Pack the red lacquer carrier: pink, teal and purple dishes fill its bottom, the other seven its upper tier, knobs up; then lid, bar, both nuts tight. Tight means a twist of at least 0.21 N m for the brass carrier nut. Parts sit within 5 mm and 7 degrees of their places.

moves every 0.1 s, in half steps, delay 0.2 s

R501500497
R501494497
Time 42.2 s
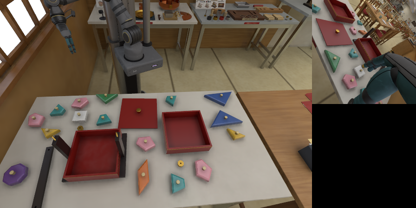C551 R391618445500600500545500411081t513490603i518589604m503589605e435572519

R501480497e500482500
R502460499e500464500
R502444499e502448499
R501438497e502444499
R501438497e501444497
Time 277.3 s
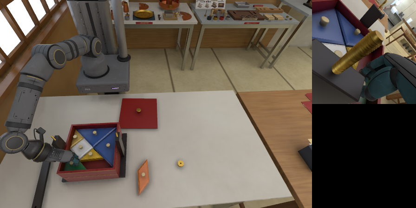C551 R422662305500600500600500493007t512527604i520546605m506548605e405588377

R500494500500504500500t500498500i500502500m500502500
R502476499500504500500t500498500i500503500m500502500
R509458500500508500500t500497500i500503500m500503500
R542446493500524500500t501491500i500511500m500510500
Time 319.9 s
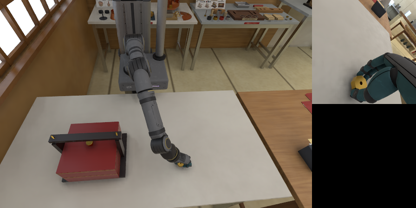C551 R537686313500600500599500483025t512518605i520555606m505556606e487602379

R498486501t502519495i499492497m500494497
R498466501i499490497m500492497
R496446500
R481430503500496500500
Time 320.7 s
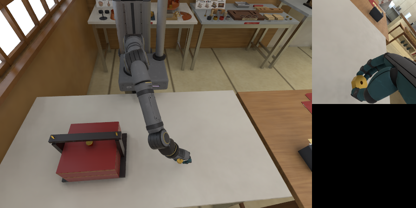C551 R532672314500600500599500487022t512521604i521555605m506556605e483591381

R375390521503468501500
R371390523503466501500
R368390522503466501500
R368392522500466500500
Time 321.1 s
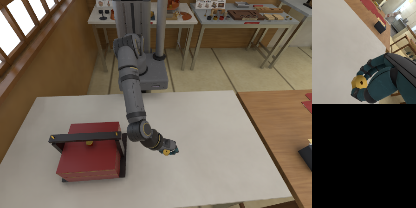C551 R515657316500600499600500502022t512521604i521555605m506556605e476582384

R368394522500466500500
R367396523501466502500
R367402523503466501500
R373424522503466501500
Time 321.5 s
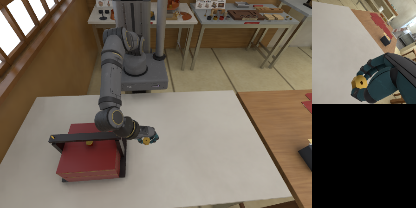C551 R491637320500600499597500523022t512521604i521555605m506556605e466576388

R382452522503470501500
R406480520503476501500t503518495i497491497
R431498515501482502500
R461506508
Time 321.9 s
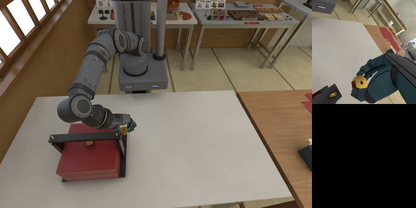C551 R472627324500600500592500540022t513521604i521555605m506556605e460579388

hold
R494502501
hold
hold
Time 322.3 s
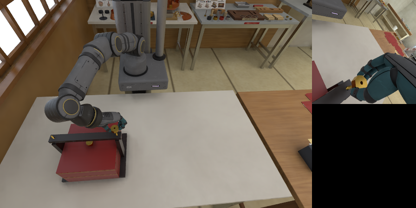C551 R467628325500600500590500544022t514521605i520555605m506555605e458581387

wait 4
R500500500
hold
Rt500518495m499494498
hold
hold
R501502502
R501506502500500504500
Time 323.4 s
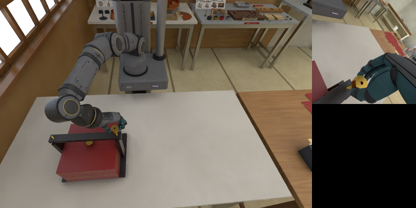C551 R467628325500600500590500544022t513521604i520555605m505556605e458581387

R500510500500500509500
R500512500
R500512500
R500512500501500502500
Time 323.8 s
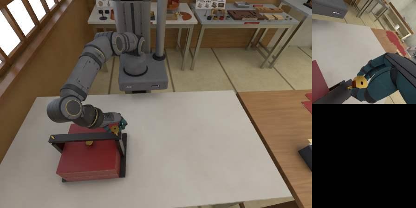C551 R467630325496600500590503544022t513521604i520555605m505556605e459580387

R500512500
R500514500
R500514500
R500512500
